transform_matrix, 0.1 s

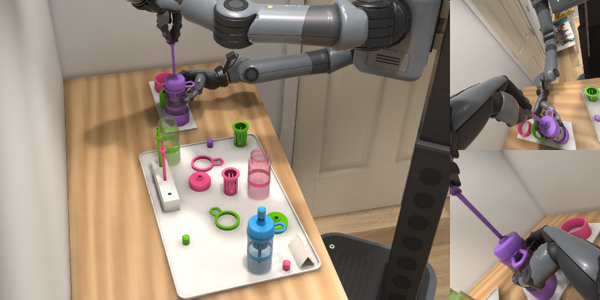R 619 109 89, 25 93 -26, 97 -26 0, 50, tips 17 13 123, 27 80 124, 6 80 125, -14 43 57. L 620 117 287, -6 -2 -100, 37 93 -4, 0, tips 17 -38 124, 24 -53 126, 6 -52 125, -13 -41 60. Camera -85 1511 1183, 28 -72 -64, -93 -37 0
right matrix: 0.062 0.967 0.248 0.619 0.247 -0.255 0.935 0.109 0.967 0.003 -0.255 0.089; gripper: 0.050; thumb: 0.017 0.013 0.123; index: 0.027 0.080 0.124; middle: 0.006 0.080 0.125; ring: -0.014 0.043 0.057
left matrix: -0.928 0.368 -0.057 0.620 0.369 0.929 -0.021 0.117 0.045 -0.041 -0.998 0.287; gripper: 0.000; thumb: 0.017 -0.038 0.124; index: 0.024 -0.053 0.126; middle: 0.006 -0.052 0.125; ring: -0.013 -0.041 0.060

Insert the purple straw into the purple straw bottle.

right matrix: 0.063 0.967 0.247 0.619 0.245 -0.255 0.935 0.110 0.967 0.002 -0.253 0.089; gripper: 0.036; thumb: 0.020 0.043 0.117; index: 0.027 0.065 0.122; middle: 0.005 0.066 0.122; ring: -0.013 0.043 0.057
left matrix: -0.928 0.369 -0.055 0.619 0.370 0.929 -0.017 0.117 0.045 -0.036 -0.998 0.270; thumb: 0.018 -0.046 0.122; index: 0.024 -0.049 0.124; middle: 0.006 -0.049 0.123
